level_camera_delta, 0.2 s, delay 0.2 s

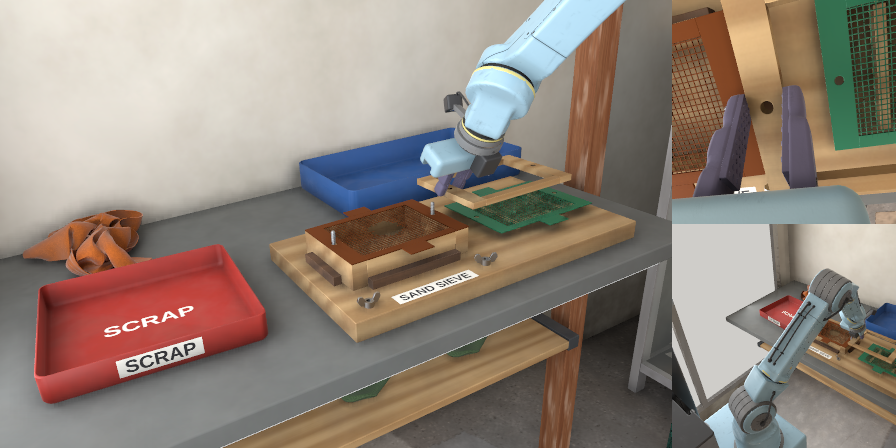R 166 318 857, -23 87 44, 88 0 47, 23. Camera 1230, -3 40 92, 100 7 0

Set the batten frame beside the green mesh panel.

R511509506500500500477
